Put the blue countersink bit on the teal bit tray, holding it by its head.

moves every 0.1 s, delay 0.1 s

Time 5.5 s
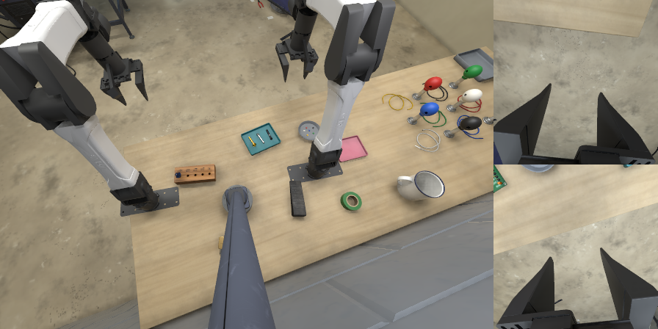C569 R546628386499600500402499481075 L401627357501600499402501480075

hold
R494499496499501501500
R483497489497502503494
R467495481496505506500
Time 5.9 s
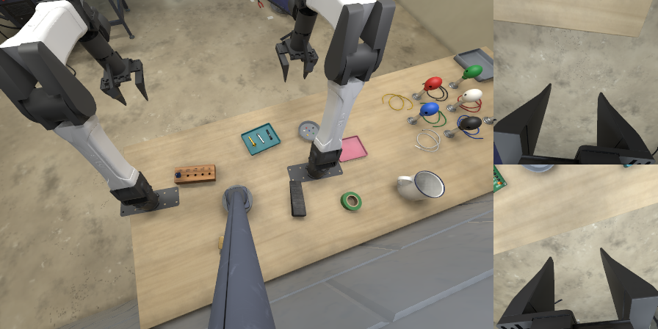C569 R545628385499600500402499481073 L401627357501600499402501480075

R448494472494507509491
R430493464492509512500
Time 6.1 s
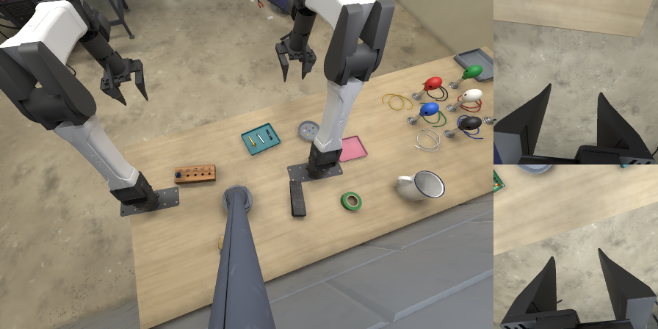C569 R541628384497600498402497482064 L401627357501600499402501480075

R418493457491511514495
R413494455490513514500
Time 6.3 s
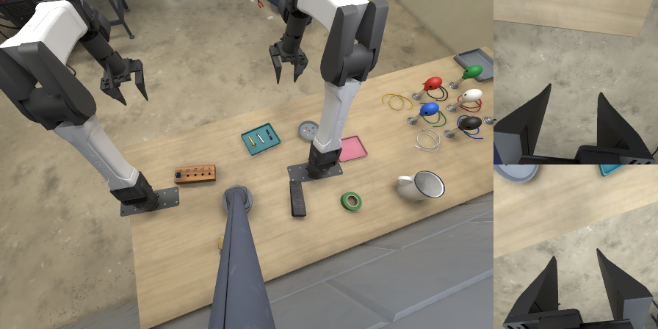C569 R532629380493600495402492484059 L401627357501600499402501480075

R410498454488514513495
R409499452486514512500
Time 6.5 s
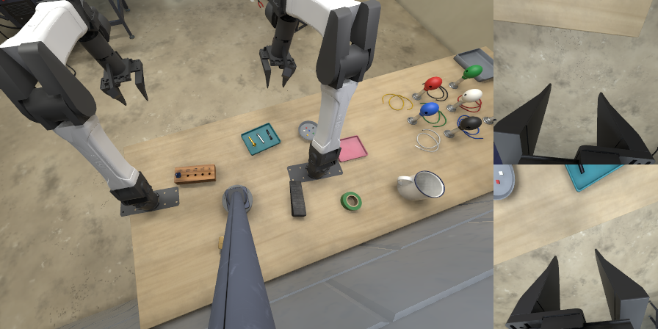C569 R521628374488599491402487487054 L401627357501600499402501480075

R408498450484514511495
R408496447483514510500
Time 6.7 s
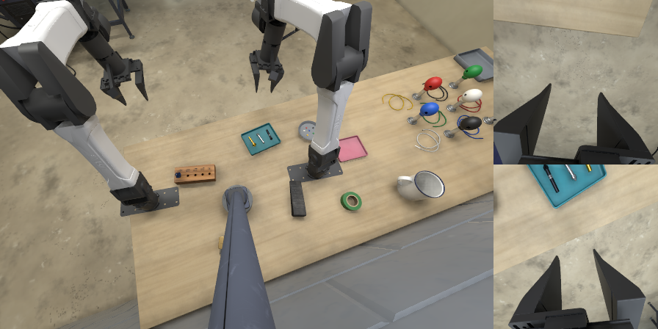C569 R509628367483598487402482491049 L401627357501600499402501480075

R408495446482514510495
R409497443480513508500
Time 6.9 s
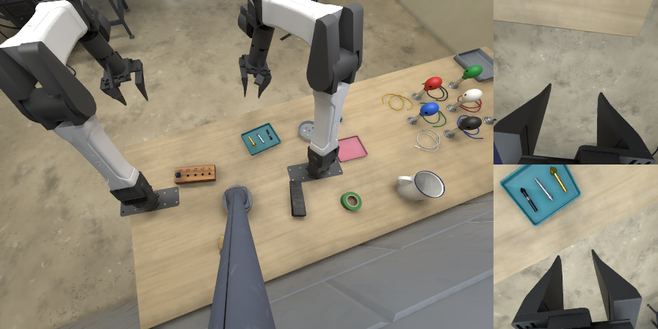C569 R498627360479596481403478496044 L401627357501600499402501480075

R410499439479513507496
R413501436479513505500
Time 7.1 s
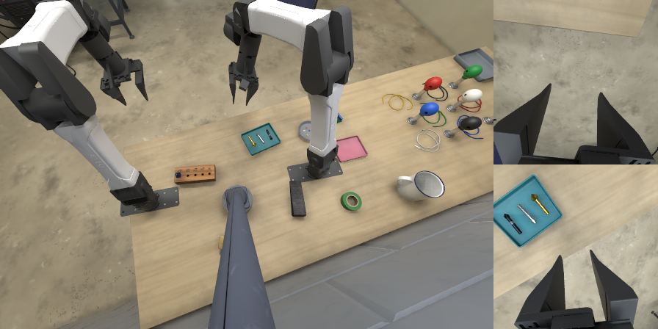C569 R485627350475593472403475502040 L401627357501600499402501480075

R417503431477512503500
R421505428476512500500
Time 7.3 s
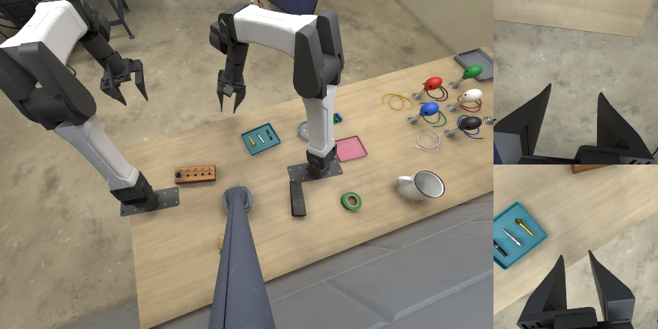C569 R477628342474591467404474506040 L401627357501600499402501480075

R423507426474511497500
R426510425474511495500
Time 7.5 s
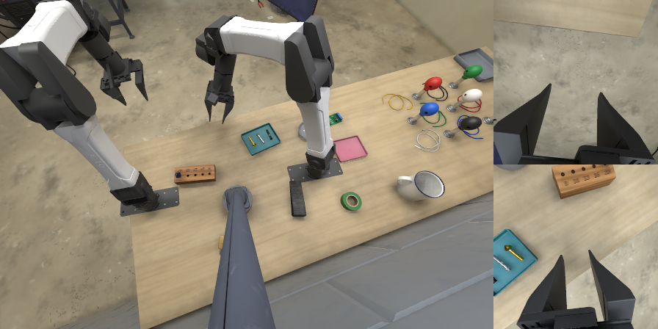C569 R469629332474588459403476510040 L401627357501600499402501480075

R430512423473510493500
R439513424474509490500
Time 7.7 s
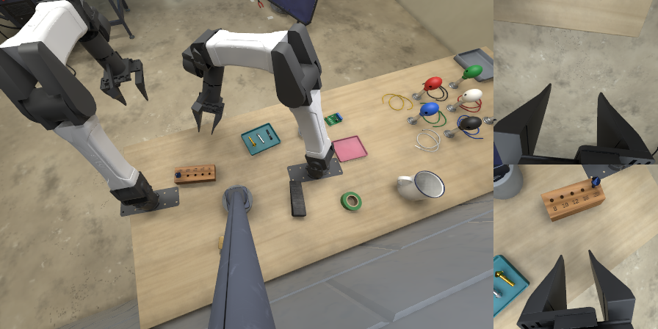C569 R460630322475584451403480515040 L401627357501600499402501480075

R450512428475508486500
R459511438477507486500
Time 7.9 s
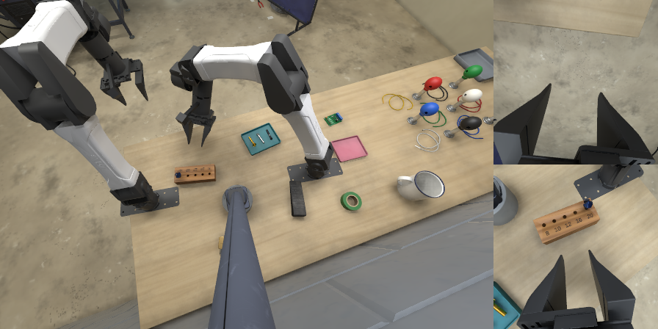C569 R453633312478580444403486518040 L401627357501600499402501480075

R466509449481506487500
R474508460485504489500
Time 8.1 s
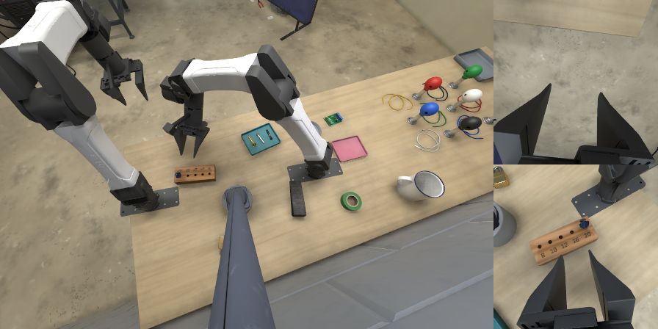C569 R447635302482575437402494521040 L401627357501600499402501480075

R481507471489503491500
R487505480
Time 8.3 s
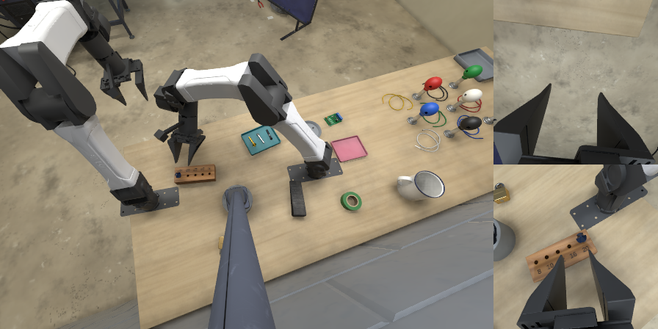C569 R445635299484574434402497521040 L401627357501600499402501480075

R492503488494501495500
hold
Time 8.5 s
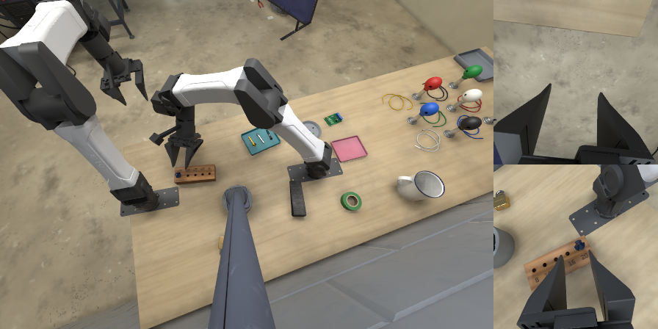C569 R444636297485573433402500522040 L401627357501600499402501480075

hold
R498503496497501498497
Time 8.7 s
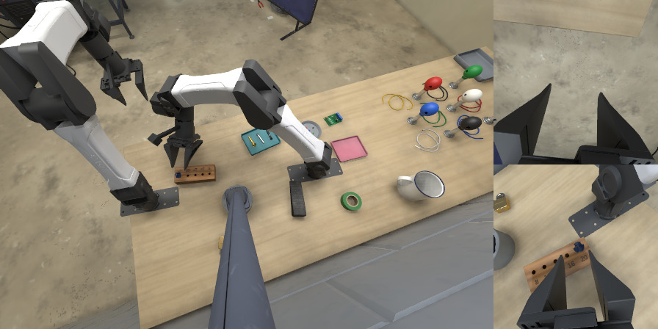C569 R443635297485572433402500522040 L401627357501600499402501480075

R497511493497500499500
R494518489
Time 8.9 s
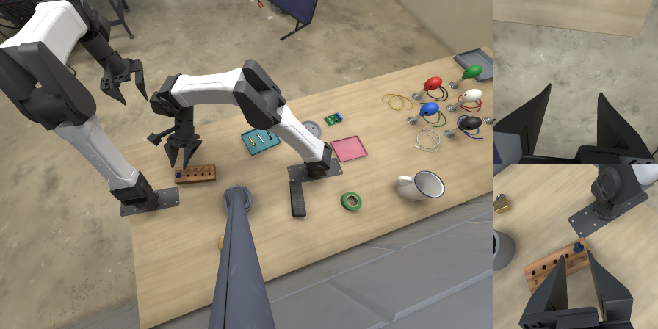C569 R443635297485572433402500522037 L401627357501600499402501480075

R490523485496499501500
R487526482495499501497
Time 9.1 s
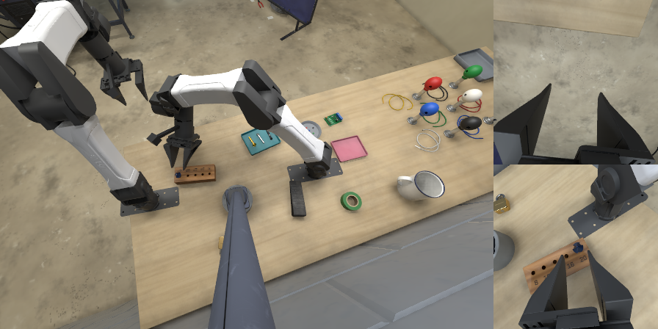C569 R442636296484572432402498521034 L401627357501600499402501480075

R488527482
R491525485496499498500
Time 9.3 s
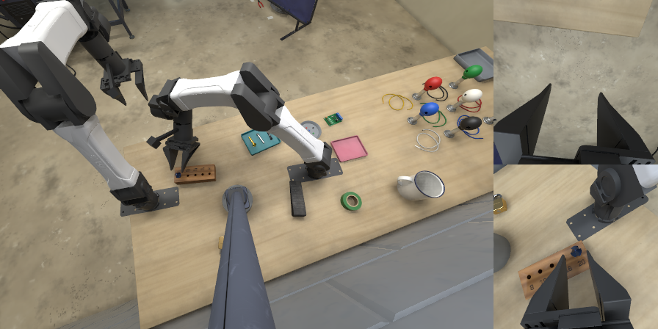C569 R441639294484571432402498521034 L401627357501600499402501480075

R494519489
R496513493497500498500
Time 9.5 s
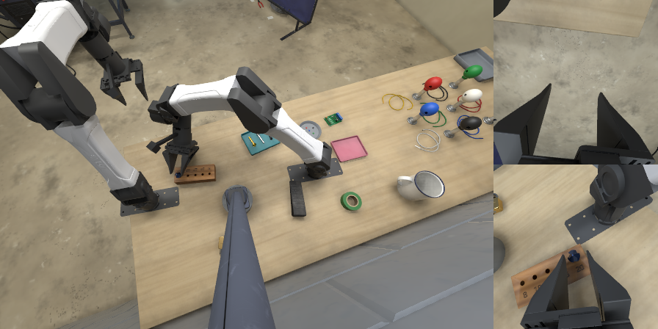C569 R440641293485571431402499520034 L401627357501600499402501480075

hold
hold
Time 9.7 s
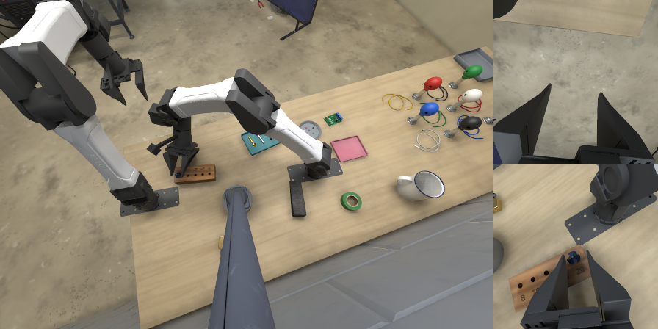C569 R440642292486571431402500520034 L401627357501600499402501480075

R501502496498500500496
R505498495
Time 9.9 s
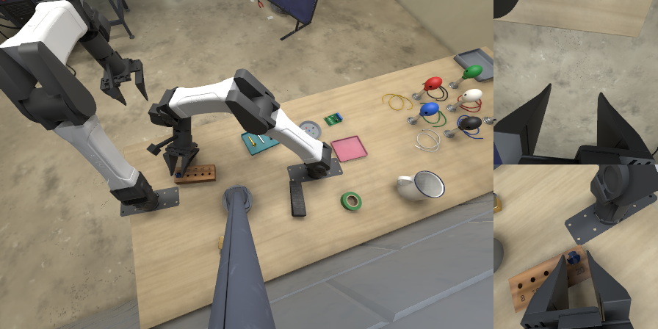C569 R440642292486571431402499520033 L401627357501600499402501480075

R506498495
hold
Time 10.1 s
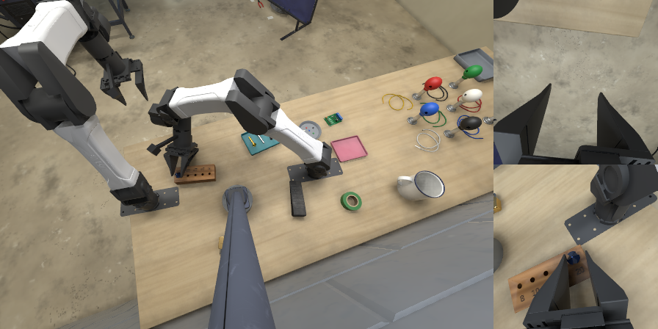C569 R441643292486571431402500520030 L401627357501600499402501480075

hold
hold
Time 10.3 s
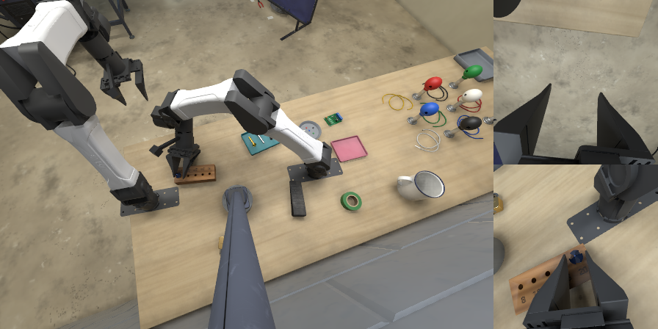C569 R442643292487570430402501520030 L401627357501600499402501480075

hold
R501491497500500502500
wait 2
R501489497
R500486497501500503500
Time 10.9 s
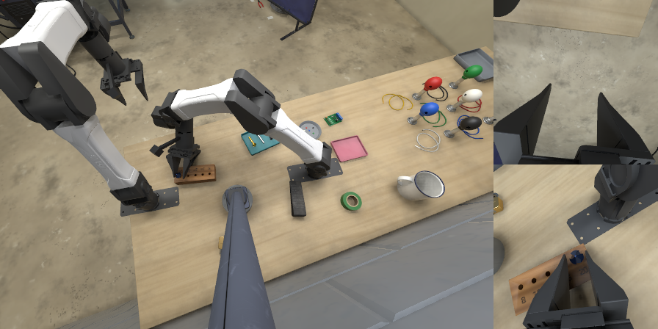C569 R442643291486570430402501520030 L401627357501600499402501480075

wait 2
R500486497
hold
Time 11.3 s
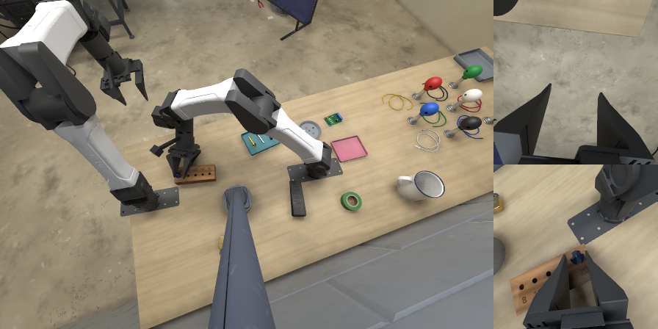C569 R442643291486570430402501520030 L401627357501600499402501480075

R499488497
R497485499501500505500
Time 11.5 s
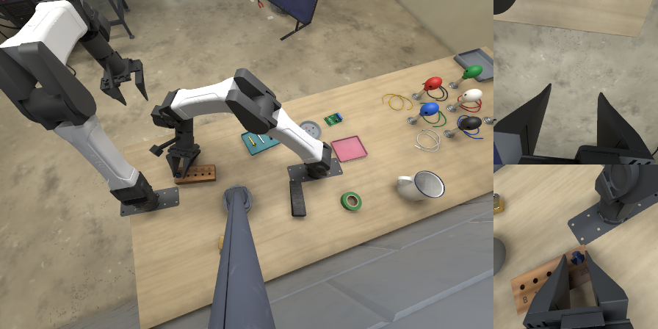C569 R442642291486570430402500520030 L401627357501600499402501480075

R495481500501500506500
R494480500501500507500
hold
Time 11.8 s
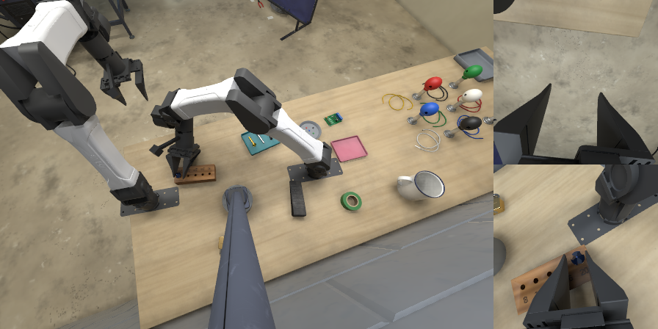C569 R442642291486570430402500520030 L401627357501600499402501480075

hold
hold
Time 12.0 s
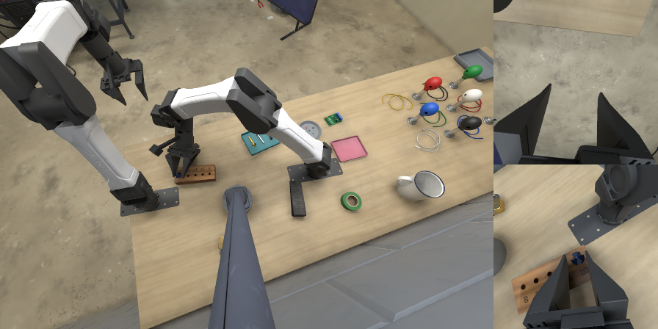C569 R442641291485570430402499520030 L401627357501600499402501480075

R498490500500500503470
R501495500500500501500
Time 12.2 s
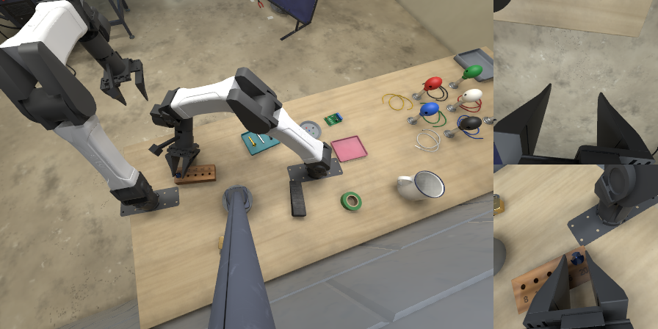C569 R442641291485570430402499520024 L401627357501600499402501480075

R500491500500500502500
R498485500500500504500
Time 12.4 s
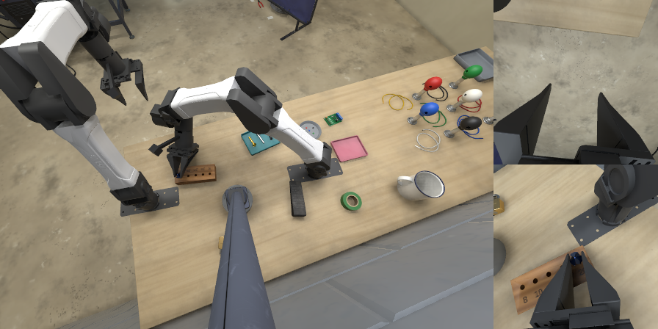C569 R441641292485570430402499520019 L401627357501600499402501480075

R499485499499500506500
R500484498497499508500
R500477499
R500468499498499507500
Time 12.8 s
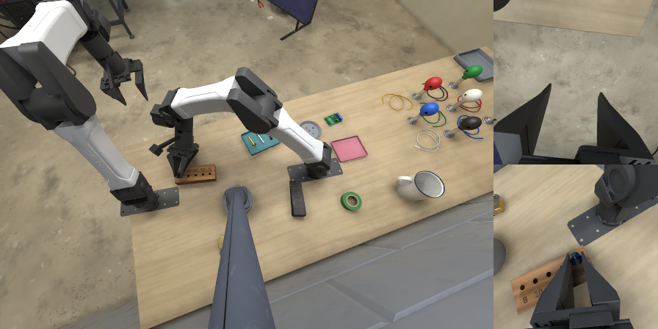C569 R442641292484569430402498520019 L401627357501600499402501480075

R500462499498499506500
R500455498
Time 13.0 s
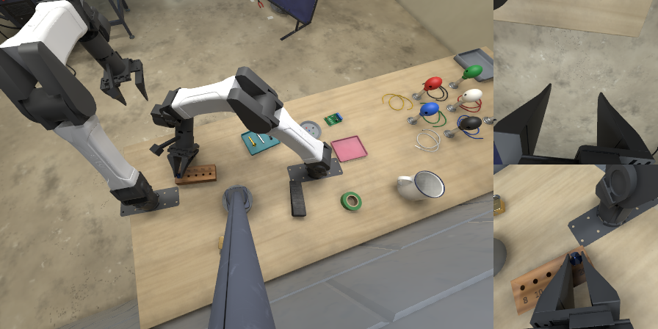C569 R442641292484569430402498520019 L401627357501600499402501480075

R500450498498500505500
R500447498
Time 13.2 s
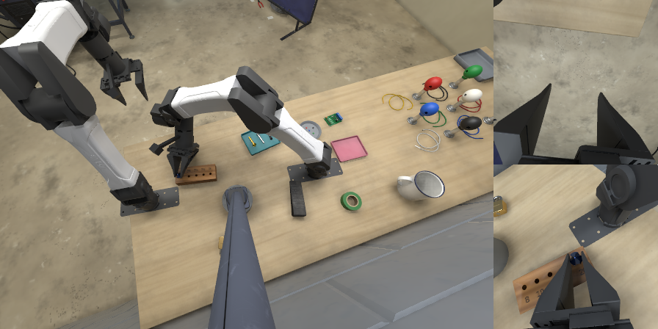C569 R442637292484569430402498520019 L401627357501600499402501480075

R499451498498500506500
R498459499498500506500
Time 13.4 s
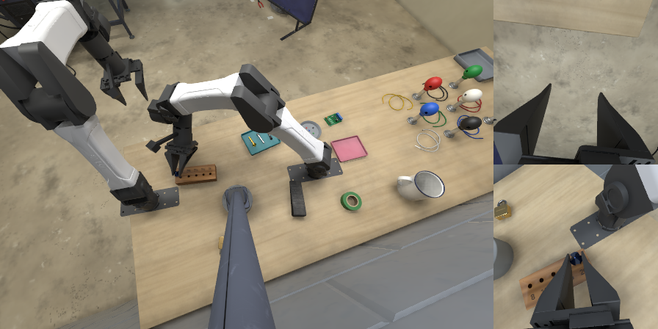C569 R442634292483569430402497520019 L401627357501600499402501480075

R498468499
hold
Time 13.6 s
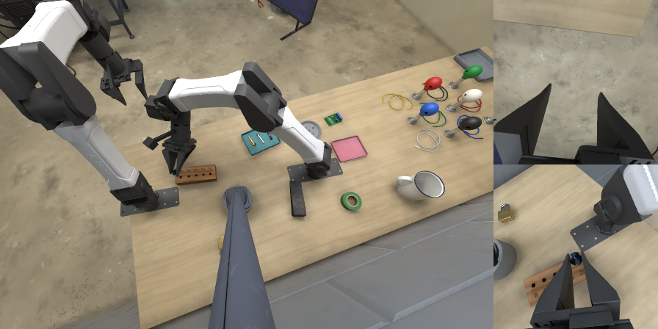C569 R442631292483569430402496520019 L401627357501600499402501480075

hold
hold
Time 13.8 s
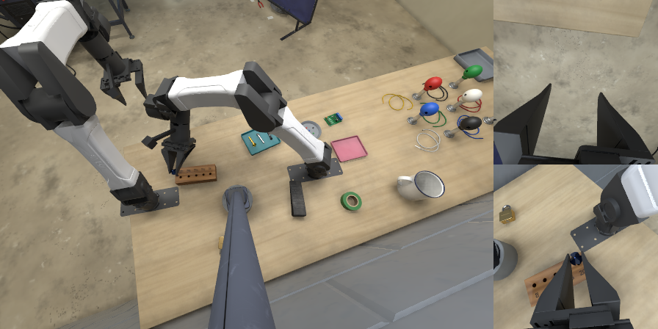C569 R442630292483569429402496520019 L401627357501600499402501480075

R507488503503496508500
R515495509507491512500
R528498517511482521500
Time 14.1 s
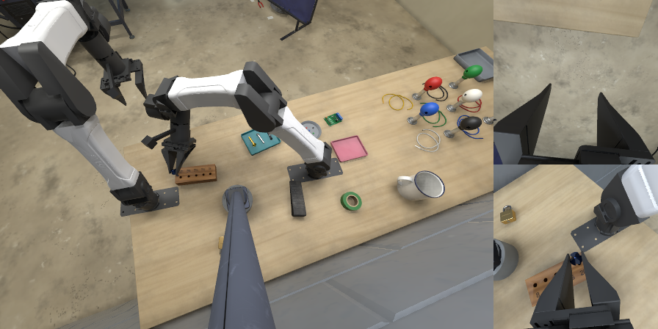C569 R442630292483569429402496520019 L401627357501600499402501480075

R542500525515473530500
R553502533519465540500
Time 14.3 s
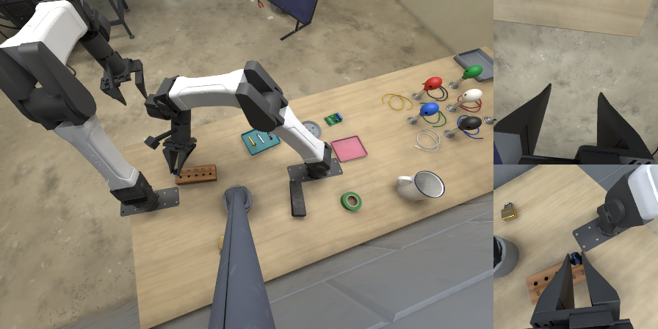C569 R445631292484570430401491514019 L401627357501600499402501480075

R562503537521458547500
R566503537523453551500
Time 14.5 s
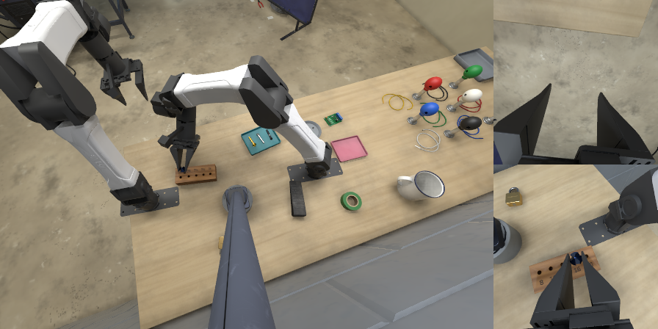C569 R452632296483571432402479502019 L401627357501600499402501480075

R568505536524451553500
R567508535525449553500
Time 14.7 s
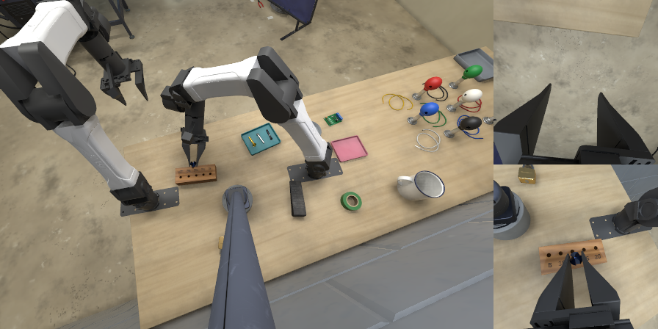C569 R461632301481573434409462484019 L401627357501600499402501480075

R566512535526449552500
R563514536527449552500
